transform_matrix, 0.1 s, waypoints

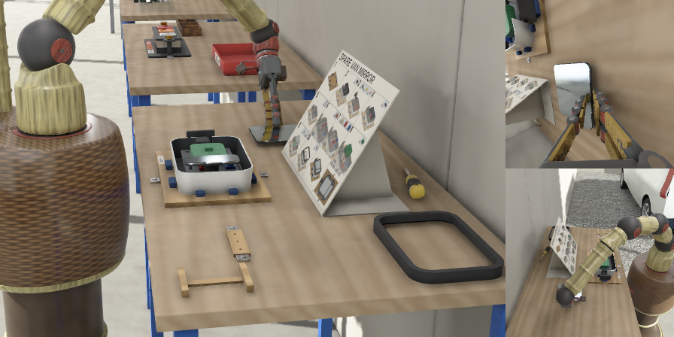R 671 16 27, -23 -58 -79, 29 73 -62, 13. Base. Camera -538 -1807 658, 50 80 -33, 85 -53 1
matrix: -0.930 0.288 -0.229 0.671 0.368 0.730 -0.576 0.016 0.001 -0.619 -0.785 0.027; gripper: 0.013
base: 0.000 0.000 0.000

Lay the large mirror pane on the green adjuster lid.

matrix: -0.929 0.289 -0.230 0.671 0.369 0.734 -0.570 0.016 0.004 -0.614 -0.789 0.042; gripper: 0.000
base: 0.000 0.001 0.000
